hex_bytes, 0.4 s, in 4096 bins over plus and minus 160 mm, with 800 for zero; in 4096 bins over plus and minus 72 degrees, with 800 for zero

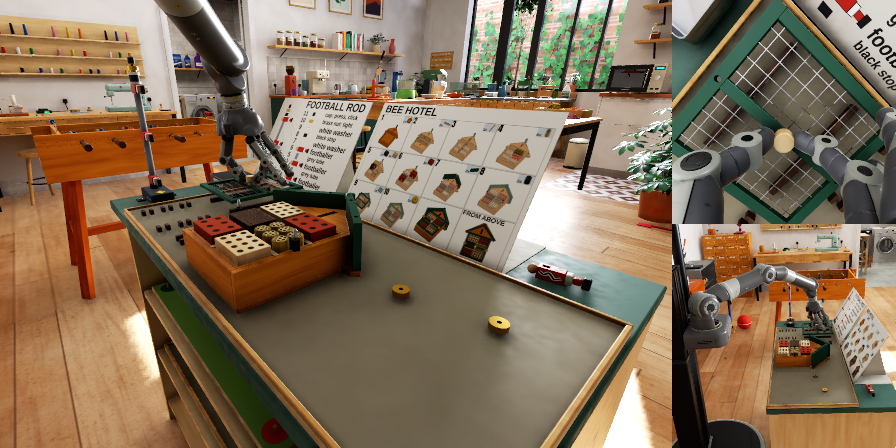R -227 224 927, 8 98 16, 98 -5 -18, 16, tips 0 -21 175, 30 99 175, 0 18 177, -30 102 174. Camera 309, 0 36 93, 100 0 0

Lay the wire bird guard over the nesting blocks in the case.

7428BA534800800800FDB8008008008007EC80980080F80E800800800
